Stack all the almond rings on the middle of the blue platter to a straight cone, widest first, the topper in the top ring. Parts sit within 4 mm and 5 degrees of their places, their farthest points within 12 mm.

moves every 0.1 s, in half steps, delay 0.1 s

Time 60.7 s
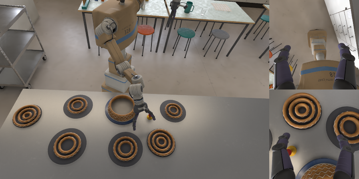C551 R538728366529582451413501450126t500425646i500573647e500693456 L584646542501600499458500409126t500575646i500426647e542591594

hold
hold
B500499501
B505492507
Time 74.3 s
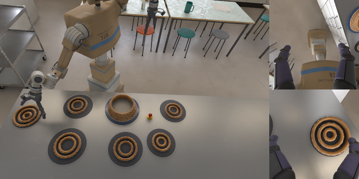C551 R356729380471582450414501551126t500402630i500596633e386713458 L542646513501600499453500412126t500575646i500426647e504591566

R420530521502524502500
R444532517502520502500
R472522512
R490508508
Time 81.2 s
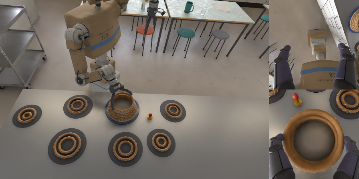C551 R502725405543581461433500426126t500414638i500586638e428716448 L542646512501600499453500412126t500575646i500426647e503591566

R498520504
R498510504t500506503i500491504
Rt500501500i500500501
Rt500498498i500502498
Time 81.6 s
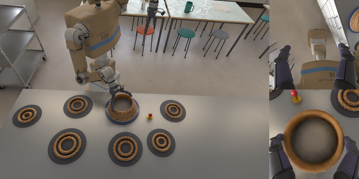C551 R502728405544581461433500426126t500413638i500587638e427718451 L542646513501600499453500412126t500575646i500426647e503591566

Rt500496496i500504497
Rt500495496i500504497
hold
Rt500497498
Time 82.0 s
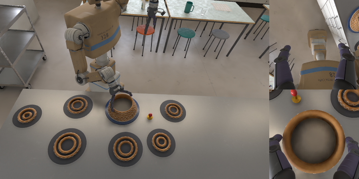C551 R501728405544581461433500426126t500408634i500592635e427718451 L542646512501600499453500412126t500575646i500426647e503591566

Rt500497499i500502499
Ri500502499
Rt500498499i500502499
hold
Ri500501499
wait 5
R498474502t500502501i500497502
R492452498498502500500t500506504i500491506
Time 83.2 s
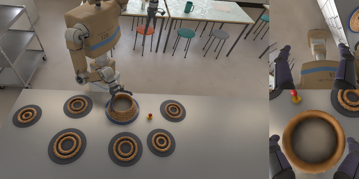C551 R501728405544581461433500426126t500405632i500594634e427717449 L542646513501600499453500412126t500575646i500426647e503591566

R468448478498510498500t500502502i500496503
R443458455498520496500t500506504i500490505
R427472441496526496500t500498499i500504497e462488471
R421484435494528496500e456490479
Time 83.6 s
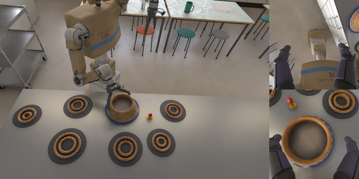C551 R493719398541579455426500432126t500410636i500586638e422714442 L542646512501600499453500412126t500575646i500426647e503591566

R419492433494528498500e458494489
R421496435494528498500e466498497
R419502433494528498500e472500502
R419504433494528498500
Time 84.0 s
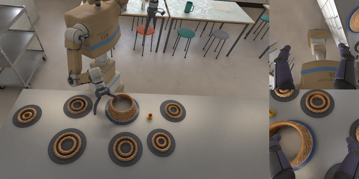C551 R476718383533577445414500448126t500407634i500592635e415714442 L542646513501600499453500411126t500575646i500426647e504591566

R417506433494528498500
R421508433494526498500
R419510431492526500500
R419512433492526500500
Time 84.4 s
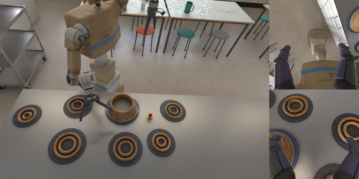C551 R459719368524574437406501465126t500407634i500592635e415715445 L542646512501600499453500412126t500575646i500426647e504591566

R419514433492524500500
R421516433494522500500
R421520433494522500500
R423522435492522502500
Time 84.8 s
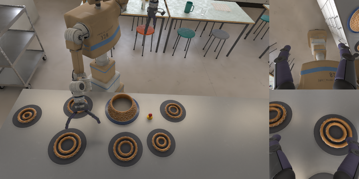C551 R442723353514571431402501481126t500407634i500592635e428716446 L542646512501600499453500412126t500575646i500426647e504591566

R423528437492520502500
R427534441494518502500
R445538455494514500500
R462538469494508500500
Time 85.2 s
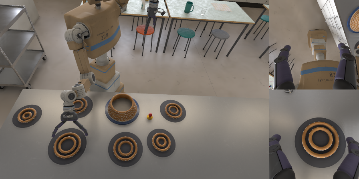C551 R426730340504569427400500494126t500407634i500592635e439711442 L542646512501600499453500412126t500575646i500426647e504591566

R486522488
R498506498498502502500
hold
hold
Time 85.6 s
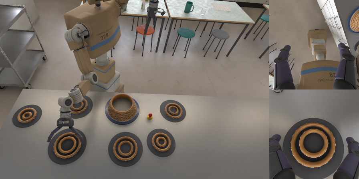C551 R423734336502567426400500497126t500407634i500592635e441710442 L542646513501600499453500412126t500575646i500426647e504591566

R500512504
R500530504
R500536504498500498500
R500532502
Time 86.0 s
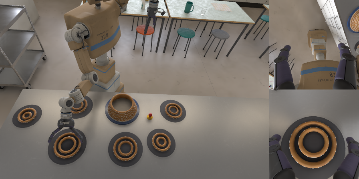C551 R423739337502567426400500497126t500407634i500592635e443710443 L542646512501600499453500412126t500575646i500426647e504591566

R502528504
R500522504t500506505i500494505
R500512502t500512509i500488509
R498504502t500513509i500488509
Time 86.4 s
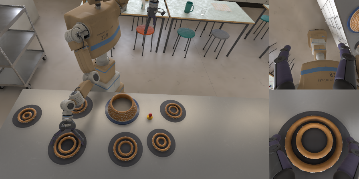C551 R423745337502567425400500497126t500410636i500590636e443710444 L542646512501600499453500412126t500575646i500426647e504591566

Rt500503502i500495503
Rt500506502i500490504
Rt500511504i500482506
Rt500514506i500479508
Ri500480507
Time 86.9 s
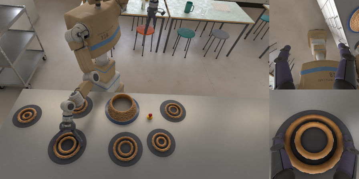C551 R423746337502567425400500497126t500417641i500582642e443710444 L542646513501600499453500412126t500575646i500426647e504591566

Rt500514506
R500494504
R500478504
R500458504500498500500
R508440510500494500500
R520432520500488500500
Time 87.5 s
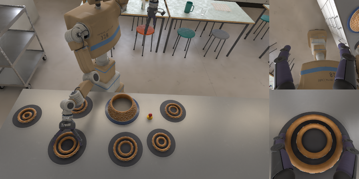C551 R423740337503567426400500496126t500418642i500581642e443710444 L542646512501600499453500412126t500575646i500426647e504591566

R537430537500482500500
R553438551500480500500
R565448561500478500500
R571458567500478500500
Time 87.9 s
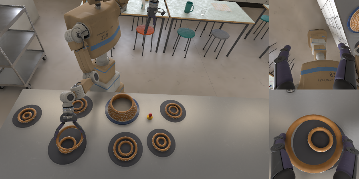C551 R432728345512567426401500484126t500418642i500581642e442713449 L542646513501600499453500412126t500575646i500426647e504591566

R575464569500476500500
R573472567500478498500
R573474567500478498500
R575478569500478500500
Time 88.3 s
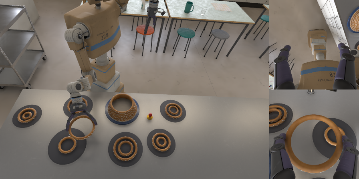C551 R448721359524566429405500468126t500418642i500581642e435718456 L542646513501600499453500412126t500575646i500426647e504591566

R575480571502478500500e468514522
R577482571502476500500e476510520
R575482569500476498500e482506514
R577484569500478498500e482504508
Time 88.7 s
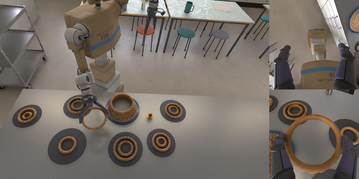C551 R465718373534567434411500454126t500418642i500581642e426721460 L542646513501600499453500412126t500575646i500426647e504591566

R577486571500478498500e486504504
R577488571500476500500e490502500
R577490571500476500500
R577492569500478498500
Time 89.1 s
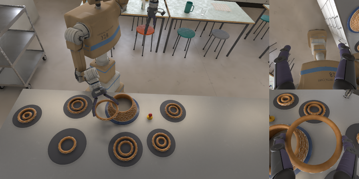C551 R481716388544567440420499440126t500418642i500581642e421721459 L542646513501600499453500412126t500575646i500426647e503591566

R579496571500478498500
R575500569500478498500
R561508557500480498500
R545512543500484498500
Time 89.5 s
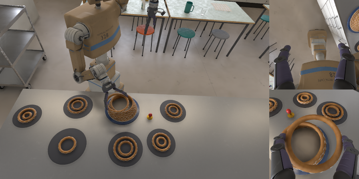C551 R497716401553567447430500429126t500418642i500581642e422721459 L542646512501600499453500412126t500575646i500426647e503591566

R526508526
R508502512
hold
hold
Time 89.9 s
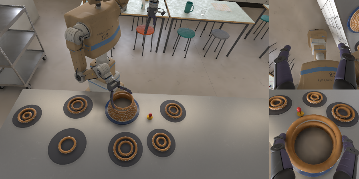C551 R501719405556566450433500425126t500418642i500581642e423722461 L542646513501600499453500412126t500575646i500426647e503591566

R500512504
R500526504
R498526504
R498516504t500509504i500487505
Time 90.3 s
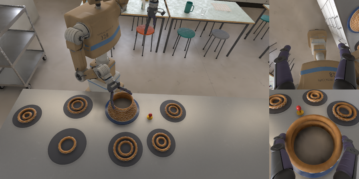C551 R501723406556566451434501425126t500418642i500581642e423723466 L542646512501600499453500412126t500575646i500426647e503591566

R498506502t500503501i500496502
Rt500499499i500501499
Rt500497498i500503498
Rt500495497i500505497
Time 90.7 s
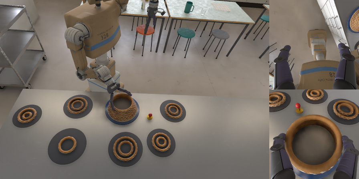C551 R501724405556566450433500425126t500417640i500583641e423723467 L542646513501600499453500412126t500575646i500426647e503591566

Rt500492494i500508494
Ri500506496
Rt500496497
hold
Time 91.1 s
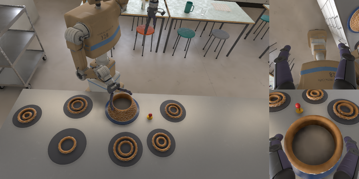C551 R501724405556566450433500425126t500409635i500590636e423723467 L542646513501600499453500412126t500575646i500426647e503591566

hold
R500476502t500502501i500497501
R502456496t500506504i500491505
R512452468500504500500t500502502i500497502
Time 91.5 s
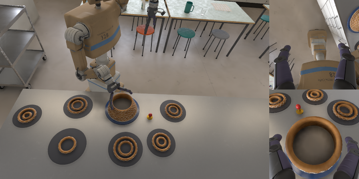C551 R501720405556566450433500425126t500410636i500588637e424722462 L542646513501600499453500412126t500575646i500426647e503591566

R523462438500508500500t500505503i500492504
R527474420500510502500t500499500i500503499
R529484410500510500500
R525492408500510500500
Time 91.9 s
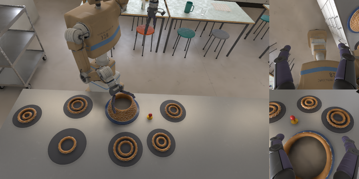C551 R507715388552567447429500430126t500412638i500586639e438717455 L543646512501600499453500412126t500575646i500426647e503591566

R523498406500510500500
R521502402498510500500
R519508404498510500500
R513512402498512500500
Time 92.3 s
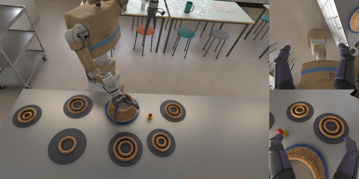C551 R512716368549567444424501435126t500411637i500588638e451709449 L542646512501600499453500412126t500575646i500426647e503591566

R509516404498512500500
R503522408498510500500
R497530408498510500500
R489542416498510500500
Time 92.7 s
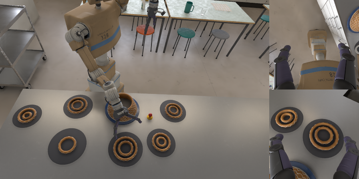C551 R513722347544568441419501441126t500411637i500588638e456699440 L542646512501600499453500412126t500575646i500426647e503591566

R483550430498510500500
R483552454498508500500
R484546478498506500500
R490528494498504500500
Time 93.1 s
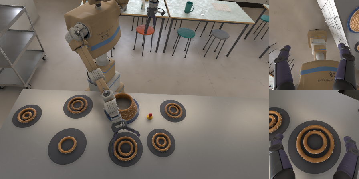C551 R511733336540567438416500445126t500411637i500588638e456694433 L542646512501600499453500412126t500575646i500426647e503591566

hold
R498498504
hold
R498500504
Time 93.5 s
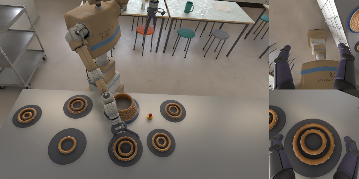C551 R510734335540567438416500446126t500411637i500588638e456694433 L542646513501600499453500412126t500575646i500426647e503591566

R496512504
R496526504
R496532504
R498530504
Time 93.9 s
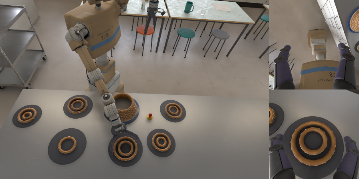C551 R510739335540567438416500446126t500411637i500588638e455694432 L542646512501600499453500412126t500575646i500426647e503591566

R498528504
R498524504t500508505i500494504
R498510504t500514509i500488508
R498500506t500514508i500488508
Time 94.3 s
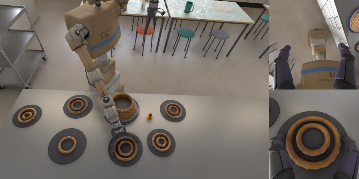C551 R510745335540567438416500446126t500417642i500584641e455692431 L542646512501600499453500412126t500575646i500426647e503591566

Rt500502501i500498501
Rt500503500i500493502
Rt500508502i500484505
Rt500513505i500478507
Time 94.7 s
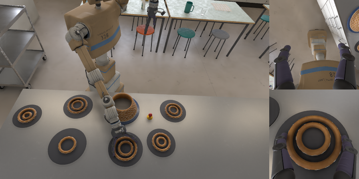C551 R510745335540567438416500446126t500421643i500579643e455693431 L542646512501600499453500412126t500575646i500426647e503591566

Rt500513505
Rt500514505
Rt500514505i500480506
Rt500514505
hold
R498482504
R498462504
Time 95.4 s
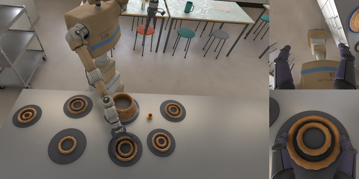C551 R510745335540567438416500446126t500423644i500577644e455693431 L542646512501600499453500412126t500575646i500426647e503591566

R492438506498504500500e500510510
R482426510498508500500e498516514
R462420517500510500500
R440422525500512500500
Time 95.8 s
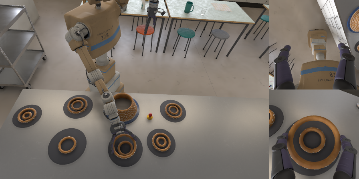C551 R506731336537567436413500450126t500423645i500577644e454697435 L542646512501600499453500412126t500575646i500426647e503591566

R425432533500512500500
R415444537500514500500
R409454537500514500500
R405462539500514500500
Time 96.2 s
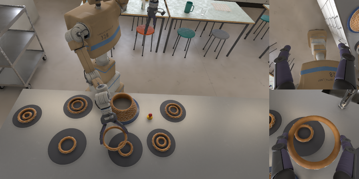C551 R489719343531567432409500458126t500423645i500577644e446706440 L542646512501600499453500412126t500575646i500426647e503591566

R405470541500514500500
R405474543500514500500
R403478545500514502500
R403482545500514502500
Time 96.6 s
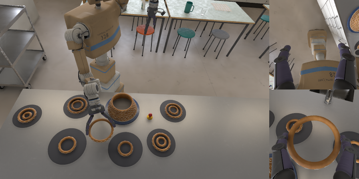C551 R469714352525567430405500467126t500423645i500577644e431713442 L542646512501600499453500412126t500575646i500426647e503591566

R403488545500512502500
R403492545500512500500
R419502539500512500500e442514527
R440512529502510502500e458512527
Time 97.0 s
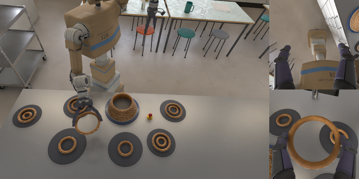C551 R450713361519566428403501475126t500423645i500577644e416717447 L542646513501600499453500411126t500575646i500426647e504591566

R464510515502508502500e478508518
Re492502506
R496498502
hold
